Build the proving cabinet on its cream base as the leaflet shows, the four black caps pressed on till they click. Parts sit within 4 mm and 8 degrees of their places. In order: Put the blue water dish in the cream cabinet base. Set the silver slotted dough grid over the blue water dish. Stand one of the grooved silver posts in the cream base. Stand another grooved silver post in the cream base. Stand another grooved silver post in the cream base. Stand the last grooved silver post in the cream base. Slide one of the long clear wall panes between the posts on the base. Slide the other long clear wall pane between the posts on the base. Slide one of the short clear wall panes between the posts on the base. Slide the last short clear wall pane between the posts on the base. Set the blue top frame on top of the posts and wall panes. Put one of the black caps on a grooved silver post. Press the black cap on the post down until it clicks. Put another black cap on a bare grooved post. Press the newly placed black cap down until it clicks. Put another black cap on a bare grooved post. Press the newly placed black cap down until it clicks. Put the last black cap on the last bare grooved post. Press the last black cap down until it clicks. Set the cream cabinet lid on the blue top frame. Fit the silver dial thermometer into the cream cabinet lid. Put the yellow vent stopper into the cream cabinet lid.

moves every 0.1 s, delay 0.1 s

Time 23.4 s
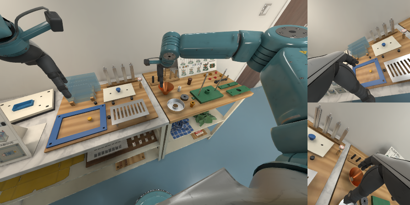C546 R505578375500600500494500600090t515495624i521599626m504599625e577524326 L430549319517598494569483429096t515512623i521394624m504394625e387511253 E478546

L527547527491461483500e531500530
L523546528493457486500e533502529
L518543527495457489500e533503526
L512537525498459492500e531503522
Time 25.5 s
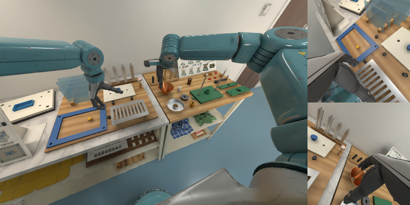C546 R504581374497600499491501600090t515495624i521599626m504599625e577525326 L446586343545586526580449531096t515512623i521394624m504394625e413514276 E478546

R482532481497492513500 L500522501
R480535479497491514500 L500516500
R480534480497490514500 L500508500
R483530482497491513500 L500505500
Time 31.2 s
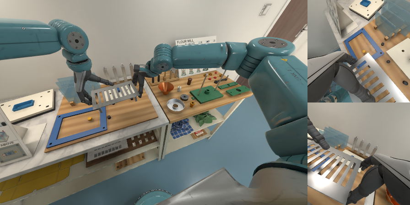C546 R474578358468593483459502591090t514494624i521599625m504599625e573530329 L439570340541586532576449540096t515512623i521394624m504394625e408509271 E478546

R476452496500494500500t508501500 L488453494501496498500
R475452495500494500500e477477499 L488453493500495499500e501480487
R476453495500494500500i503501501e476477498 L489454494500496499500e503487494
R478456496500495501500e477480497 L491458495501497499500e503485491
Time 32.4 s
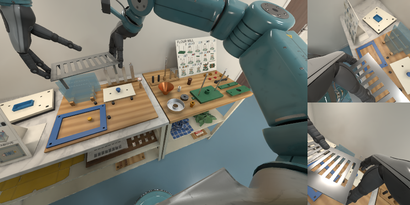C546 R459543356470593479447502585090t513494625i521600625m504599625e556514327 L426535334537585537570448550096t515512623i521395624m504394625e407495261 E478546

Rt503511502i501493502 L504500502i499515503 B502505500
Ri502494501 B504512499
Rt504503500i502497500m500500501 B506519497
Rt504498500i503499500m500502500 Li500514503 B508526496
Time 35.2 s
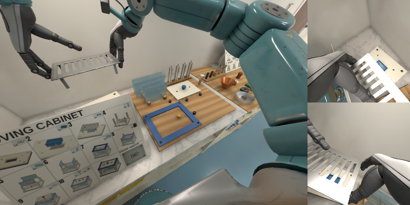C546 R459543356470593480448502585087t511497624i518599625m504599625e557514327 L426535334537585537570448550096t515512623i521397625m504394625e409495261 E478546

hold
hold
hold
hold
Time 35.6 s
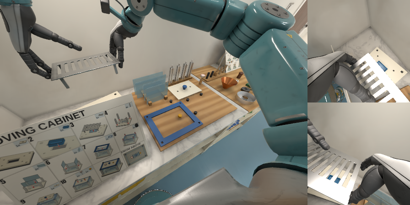C546 R458543356470593480448502585087t511497624i518599625m504599625e555514327 L426535334537585537570448550096t515512623i521397625m504394625e407495261 E478546

hold
R493509499500498500500 L501510504500500499500
R489521502 L498522507
R484534506500497500500 L493534510501499499500
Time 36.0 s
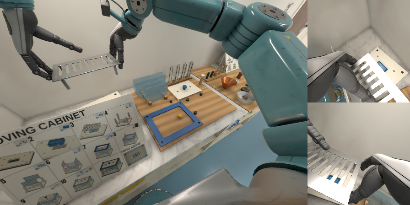C546 R458545357470593479448502585087t511497624i518599625m504599625e555515328 L425537335537585537569449550096t515512623i521397625m504394625e407496262 E478546

R481541508 L490541512501499499500
R481544508500497500500 L490544512501499500500
R481545508500496501500e482522504 L490545512501499500500e494518508
R480546509500496501500 L490546512500499499500
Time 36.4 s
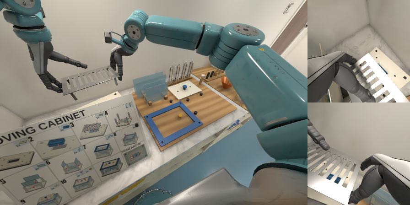C546 R452562362471593478445502584087t511497624i518599625m504599625e550523330 L420555339535586538568449552096t515512623i521397625m504394625e403503264 E478546

R480546509 L489546512500499499500
R480546509500497500500 L489546513501499499500
R480546509500497500500 L489546513501498500500
R480546508500497501500 L489546512501498500500i499513503
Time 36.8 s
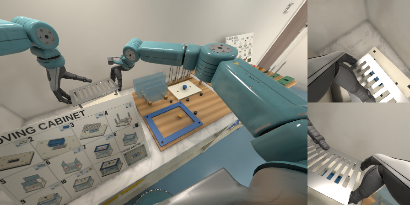C546 R445582367471593476443503582087t511497624i518599625m504599625e542534330 L414574343535586538567449554096t515512623i521397625m504394625e401513268 E478546

R481545508500497501500 L490545512e503524510
R484542505 L493542510501499499500
R488537502501498500500 L497537507
R492530499 L501530505
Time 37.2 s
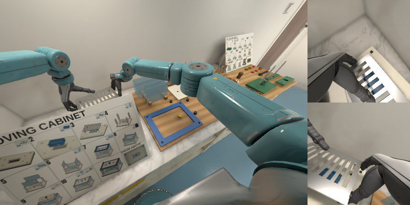C546 R439601372471593475441503581087t511497624i518599625m504599625e531547328 L409593347533586539565449556096t515512623i521398625m504394625e401523272 E478546

R494522497 L503521503
R496511496 L504511502
R496503495 L504504502
hold
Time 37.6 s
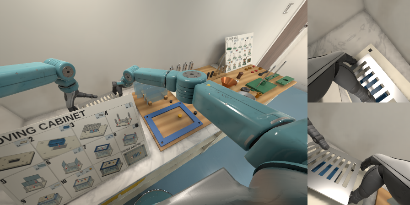C546 R439609372472593476441503580087t511497624i518599625m504599625e528553326 L408600347533586539565449556096t515512623i521398625m504394625e401529273 E478546

hold
R495501496502498501500e501497501 L504503501503500500500
R496503495503498502500 L505505500504500501500
R496504495 L505505501503501500500
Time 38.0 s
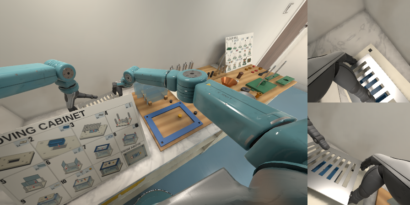C546 R439609372471593477440501580087t511497624i518599625m504599625e528552326 L408601347532586541565449556096t515512623i521398625m504394625e401529273 E478546

R496504496 L505504502
R496504495 L504504502i500512502
R495503495 L504504502
R496504496 L504505503
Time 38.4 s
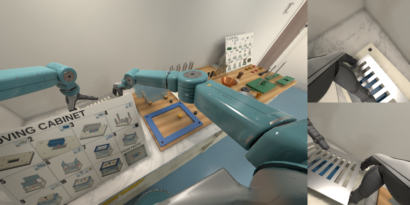C546 R439611372470593478440500580087t511497624i518599625m504599625e529553326 L408603347532585541566448555096t515512623i521399625m504394625e400529272 E478546

R496505496 L504505503i500513503
R496505496 L504505502i500513503
R496505496 L504505502
R495503495 Li500511502e503499502
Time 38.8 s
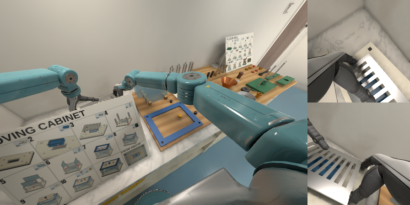C546 R439613372470593478440500580087t511497624i518599625m504599625e529554326 L408605347532585541566448555096t515512623i521400626m504394625e400531272 E478546

hold
Li500511502
Li500512503
R496499496i502500500
R497499497t504497500i502502500m500502500 L502500501i500512502
R499498498t504493499i502505499m500505500 L500500499i500512502
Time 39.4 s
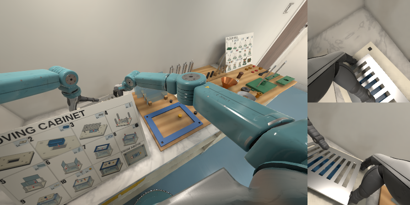C546 R439614372470593478440500580087t511497624i518599625m504599625e528555325 L408606347532585541566449555096t515512623i521398625m504394625e400530273 E478546

R502498501t504492499i502507499m500507500 L497499496
R505497504t503493499i503506499 L494499494i499509502
R507497506t503495499i503504499 L491498493
R508496507t502497499i502501500 L491495492
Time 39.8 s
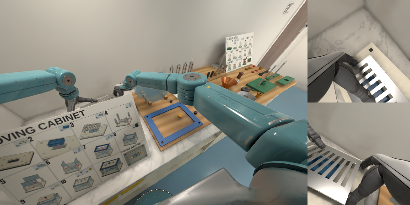C546 R440613373470593478439500580096t514489623i520606624m504606625e529555326 L407606345533585542566448554096t515512623i521408627m504394625e398530271 E478546

R506492505t501500500i500499500 L494485495i500499500
R503487502t500501500 L497474498i500488498
R501484501 L500463499499505503500i501485497
R502483501 L502457498499511505500i501488497e503474496
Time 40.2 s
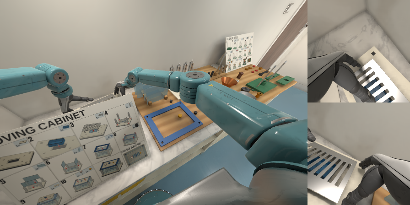C546 R442610375470593478439499579096t516487623i521605624m504606625e531553327 L404600343533584542566447554096t515512623i521407628m504394625e395526268 E478546

R505480502500501500500 L503458499498515506500i500494498e505474496
R507477502500502500500 L503462498498516507500i500497499e506478497
R511479504500502499500 L503465498498517508500
R514479506500503500500 L503464498498517508500
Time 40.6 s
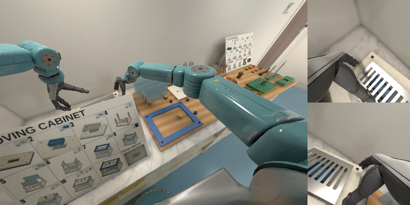C546 R444602375470593478441500580096t516488623i521606624m504606625e535548328 L405583342533588534579455541096t515512623i521396625m504394625e396516266 E478546

R518481507500504500500e518485505 L503464497497518508500
R521482508500504500500 L503464497497518508500
R522483509500504500500 L503465498498517508500
R522484509500504500500 L503465498498517508500
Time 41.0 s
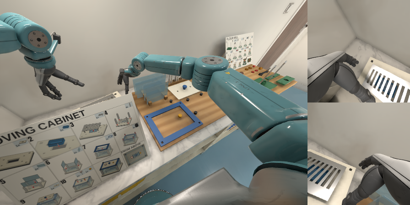C546 R451593378469593480445499583096t516488623i521606624m504606625e542542330 L406567340529593522592466520096t515512623i521394624m504394625e398508264 E478546

R522485509500505500500 L505466497498517508500e507481493
R522485509499505500500 L506467495498517508500e506480490
R523487509499505500500 L508469490498518508500
R523489509500504500500 L511472486498518508500
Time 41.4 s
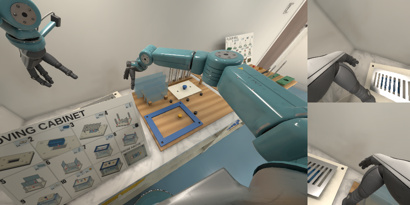C546 R461587382468593482451499587096t516488623i521606624m504606625e550539331 L408553339522597513598478496096t515512623i521394624m504394625e401501261 E478546

R522490509500504500500 L515477480498517508500
R521492508500505500500 L520482473498517508500
R520494508500505499500 L526488465498517508500e496482476
R518495507500504499500 L529492459497516507500e497482476
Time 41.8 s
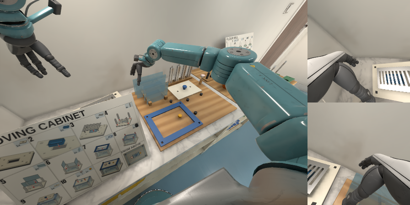C546 R470583386466593485457499590096t516488623i521606624m504606625e558537331 L414543330513599506595490471096t515512623i521394624m504394625e400494253 E478546

R516496506500503500500 L528495460497514506500e498485479
R514496505500502500500 L525497465498512505500
R512497505500502500500 L520499472498510504500
R510497505500502500500 L515499480498507503500
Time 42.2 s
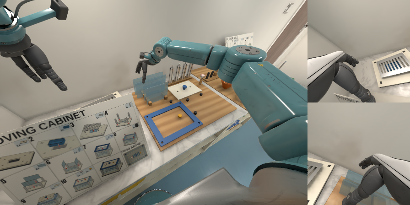C546 R477581389466593486461500592096t516488623i521606624m504606625e562536331 L425541314503600502587498452096t515512623i521394624m504394625e399487244 E478546

R506499503 L508499489499504502500
L503500496
R500500500
hold
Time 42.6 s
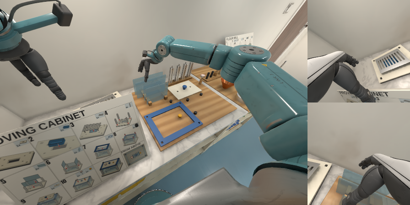C546 R480580390466593487463500593096t516488623i521606624m504606625e564536331 L429540308499600500584501445096t515512623i521394624m504394625e399486242 E478546

hold
hold
R501500500 L501500501
hold
L501500500
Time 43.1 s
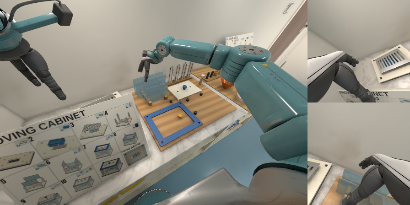C546 R480580390466593487463500593096t516488623i521606624m504606625e564536331 L429540308500600500584500446096t515512623i521394624m504394625e399486242 E478546

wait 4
Ri501500500
Ri502500500m501500500
hold
Ri502500500m502500500
hold
hold
hold
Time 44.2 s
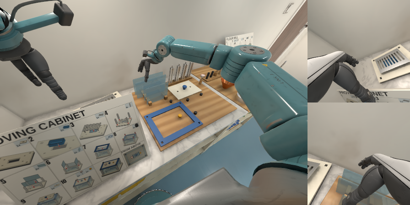C546 R480580390466593487463500593096t516488623i524605624m507606625e564536331 L429540308500600500584500446096t515512623i521394624m504394625e399485242 E478546

hold
B500499500
B499494503
B497485509
R502500500 B494474516
B492464522
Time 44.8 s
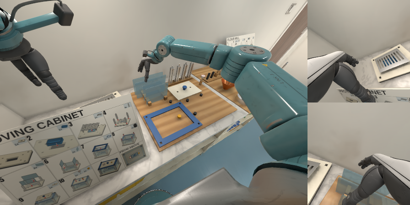C546 R480580390466593487463500593096t516488623i524605624m507606625e564536330 L429540308500600500584500446096t515512623i521394624m504394625e398486243 E478546

B491455527
B491448532
B490443536
B489439538
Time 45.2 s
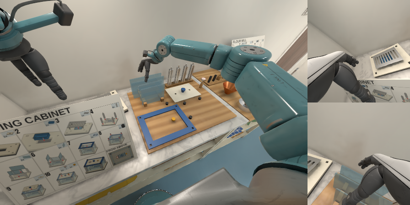C546 R480580390466593487463500593096t516488623i524605624m507606625e563536329 L429540308500600500584500446096t515512623i521394624m504394625e396486243 E478546

B488436539
B488436539
B488438538
B489441536
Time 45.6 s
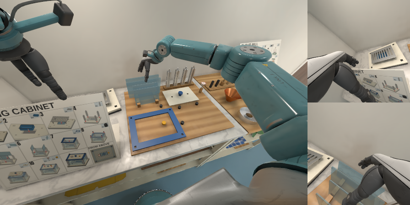C546 R480580390466593487463500593096t516488623i524605624m507606625e562536329 L429540308500600500584500446096t515512623i521394624m504394625e396486243 E478546

B490446533
B491453529
B493461525
B494470519
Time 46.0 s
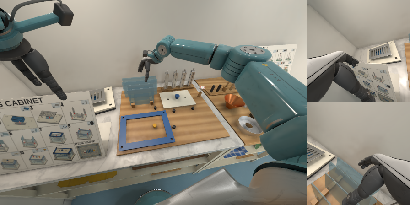C546 R480580390466593487463500593096t516488623i524605624m507606625e563536330 L429540308500600500584500446096t515512623i521394624m504394625e397485243 E478546

B496480512
B498491506
hold
L498501500
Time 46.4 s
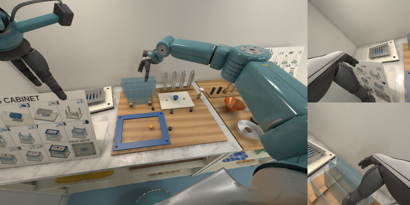C546 R480580390466593487463500593096t516488623i524605624m507606625e564536330 L429540308499600500584500446096t515512623i521394624m504394625e399485242 E478546

hold
hold
hold
hold
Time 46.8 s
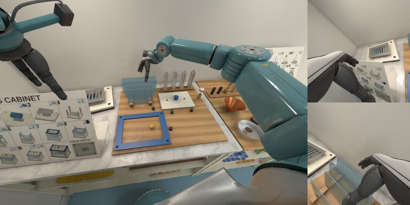C546 R480580390466593487463500593096t516488623i524605624m507606625e565536331 L429540308500600500584500446096t515512623i521394624m504394625e399486242 E478546

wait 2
R509500504501502498500t500510502i500491502m500496500
R518500508501504495500t500516502i500485502m500490500
R527501512502506492500t499516501i500485501m500488500
R534501515502507490500t499512500i500489500m500488500
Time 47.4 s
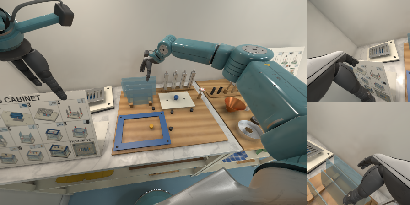C546 R484580392469594489466500594088t516496624i524597626m506602625e566535330 L429540308500600500584500446096t515512623i521394624m504394625e399486242 E478546

R539501517502508488500t500511500i500490500m500488500
R542501518503509487500t500513500i500489500m500488500e507492498
R540502518503509488500t500512500i500489500m500488500e505491498
R535501516503508490500t500503500i500496500m500488500
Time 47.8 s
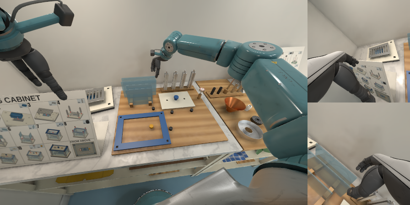C546 R500581399484599495477501597056t515512625i524582626m506586625e569532330 L429540308500600500584500446096t515512623i521394624m504394625e399486242 E478546

R529501513502507491500t500502500i500495500m500495500
R524501511502505492500t500502500m500495500
R518500508501504494500t500499500i500499500m500499500
R512500505501503496500t500504499i500497499m500496499
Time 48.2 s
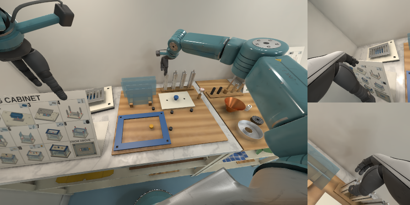C546 R514581406497600499487500599042t515518625i524574626m506576625e570531329 L429541308500600500584500446096t515512623i521394624m504394625e399486242 E478546

R506500503t500502500i500499500m500499500
Rt500505499i500497499m500498499
Rt500500501i500501500m500500501
Rt500499500i500501500
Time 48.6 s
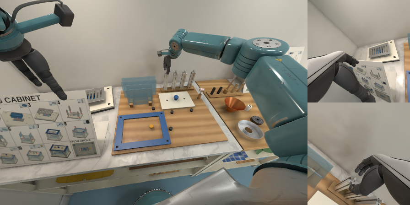C546 R517581407500600500490500599037t515521624i524572625m506573625e570531329 L429541308500600500584500446096t515512623i521394624m504394625e399486242 E478546

hold
hold
R499500500
hold
R499501499
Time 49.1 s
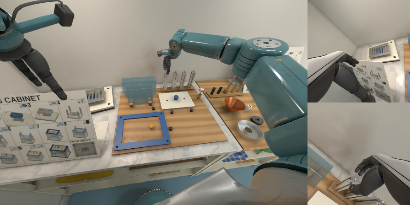C546 R517581407500600500490500599038t515520624i524573625m506573626e570531329 L429541308500600500584500446096t515512623i521394624m504394625e399486242 E478546

hold
R500500500
hold
R500505500
R500515500
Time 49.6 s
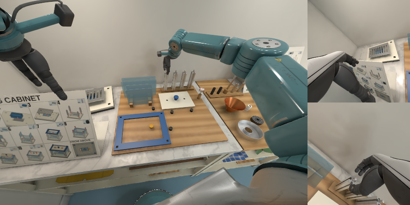C546 R517582407500600500490500599038t515520624i524573625m506573626e570531329 L429541308500600500584500446096t515512623i521394624m504394625e399486242 E478546

R501523500500499500500
R501527500
R501525500500499500500t500505500i500495500m500494499
R500520500e498506501
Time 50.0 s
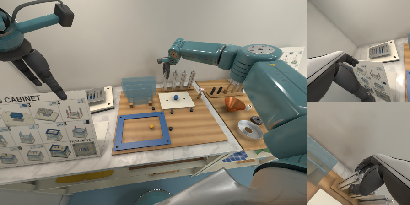C546 R517592407500600500489500599038t515520624i524573625m506573626e570535329 L429541308500600500584500446096t515512623i521394624m504394625e399486242 E478546

R500512500t500505500i500495500m500494500
R500506500t500504500i500495500m500495500
Rt500504500i500495500m500495500
Rt500504500i500495500m500495500
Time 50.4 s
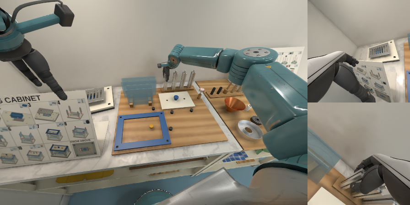C546 R517596407500600500488500599024t515526624i524566625m506565625e570537330 L429541308500600500584500446096t515512623i521394624m504394625e399486242 E478546

Rt500504500i500495500m500495500
Rt500499500i500497500m500501500
Rt500506498i499498499m500498498
Rt501512497i499497499m500495498
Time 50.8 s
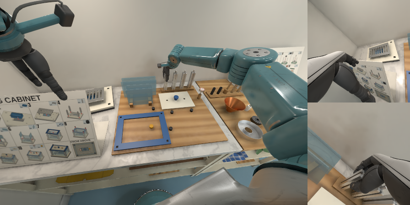C546 R517596407500600500488500599022t515526625i524562626m506563626e570537330 L429541308500600500584500446096t515512623i521394624m504394625e399486242 E478546

Rt502516496i499495498m500493497
R500493500i499494498
R500481500t501514496i499493498m499492497
R502468498
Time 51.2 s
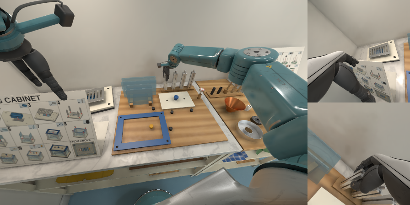C546 R517594407500600500488500599019t516529624i524563625m507563625e570536330 L429541308500600500584500446096t515512623i521394624m504394625e399486242 E478546

R505457494500501500500
R509452490500503500500
R511451486500504500500e515475492
R514455483499504500500
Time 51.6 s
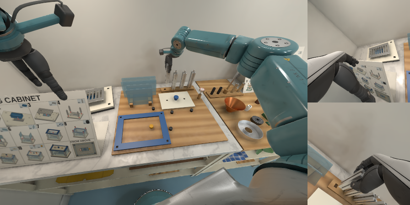C546 R520576404500600501491499600019t516529624i524563625m506563625e574530328 L429541308500600500584500446096t515512623i521394624m504394625e399486242 E478546

R516462482499505500500
R516471482499505500500
R515481483500504500500
R511489487500503500500
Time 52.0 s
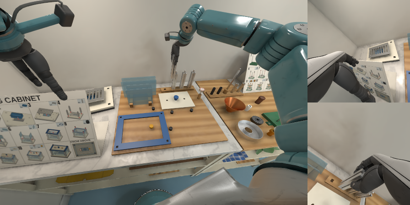C546 R526562397500600500498500600019t516529624i524563625m506563625e581522324 L429541308500600500584500446096t515512623i521394624m504394625e399486242 E478546

hold
hold
R500500500
hold
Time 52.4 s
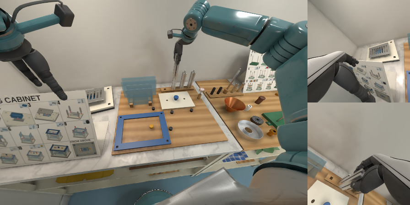C546 R529560394500600500500500600019t516529624i524563625m506563625e585521322 L429541308500600500584500446096t515512623i521394624m504394625e399486242 E478546

hold
hold
B500501501
B502503506
B506507517
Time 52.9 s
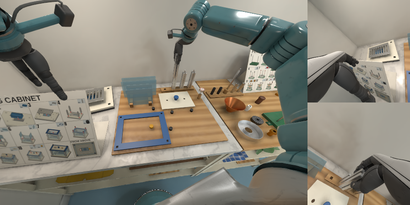C546 R529560394500600500500500600019t516529624i524563625m506563625e585521322 L429541308500600500584500446096t515512623i521394624m504394625e399486242 E478546

B511511529
B514516541
B517521551
B520525559
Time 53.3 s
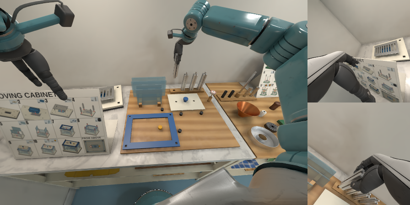C546 R528560394499600500500500600019t515529624i524563625m506563625e585521322 L429541308500600500584500446096t515512623i521394624m504394625e399486242 E478546

B522527566
Rt500514496 B524529571
B524531574
B524531575
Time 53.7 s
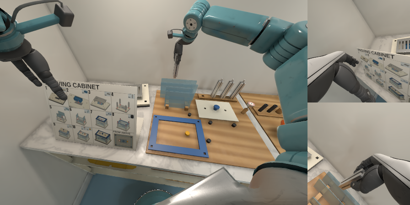C546 R529560394500600500500500600019t515529624i524563625m506563625e585521322 L429541308500600500584500446096t515512623i521394624m504394625e399486242 E478546

B524531574
B524529571
B522527566
B519524560
